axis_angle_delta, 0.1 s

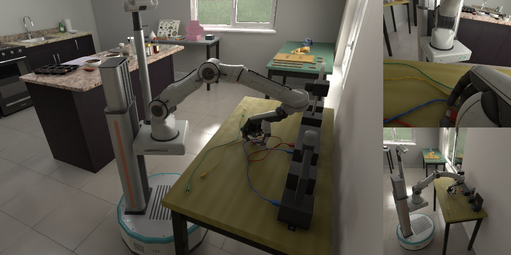R 527 -198 8, -28 -31 -91, -73 68 0, 14, tips 24 41 155, 24 92 156, 9 61 105, -14 57 94, -30 55 85. Base. Camera 325 -1231 681, -7 87 -49, 100 6 -4

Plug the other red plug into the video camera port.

position: -0.1 0.1 -0.7; gripper: 1.0; thumb: 0.0 0.4 -0.2; index: 0.1 -0.6 -0.2; middle: 0.0 0.0 -0.3; ring: 0.0 0.1 -0.3; little: 0.0 0.1 -0.3
base: 0.0 0.0 0.0
